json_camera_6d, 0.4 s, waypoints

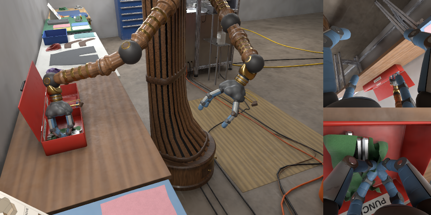R -487 145 1204, 17 98 11, -45 18 -87, 5, tips 0 -14 175, 10 0 172, 0 11 172, -10 0 172. L 253 30 1131, -54 79 29, 29 50 -82, 160, tips 0 89 179, 90 0 179, 0 -90 179, -90 0 179. Base. Camera 1599, -3 -86 -51
{"right": {"position": [-0.487, 0.145, 1.204], "rotation": [0.875, -0.101, -0.474, -0.452, 0.181, -0.873], "gripper": 0.005, "thumb": [0.000, -0.014, 0.175], "index": [0.010, 0.000, 0.172], "middle": [0.000, 0.011, 0.172], "ring": [-0.010, 0.000, 0.172]}, "left": {"position": [0.253, 0.030, 1.131], "rotation": [0.790, 0.360, 0.496, 0.286, 0.499, -0.818], "gripper": 0.160, "thumb": [0.000, 0.089, 0.179], "index": [0.090, 0.000, 0.179], "middle": [0.000, -0.090, 0.179], "ring": [-0.090, 0.000, 0.179]}, "base": [0.000, 0.000, 0.000]}

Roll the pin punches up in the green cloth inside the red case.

{"right": {"position": [-0.487, 0.139, 1.200], "rotation": [0.878, -0.080, -0.471, -0.448, 0.202, -0.871], "gripper": 0.000, "thumb": [0.000, -0.004, 0.169], "index": [-0.001, 0.000, 0.165], "middle": [0.000, -0.002, 0.165], "ring": [0.002, 0.000, 0.165]}, "left": {"position": [0.252, 0.030, 1.131], "rotation": [0.794, 0.354, 0.494, 0.283, 0.505, -0.816], "gripper": 0.159, "thumb": [0.000, 0.090, 0.179], "index": [0.090, 0.000, 0.178], "middle": [0.000, -0.089, 0.178], "ring": [-0.090, 0.000, 0.178]}, "base": [0.000, 0.000, -0.001]}
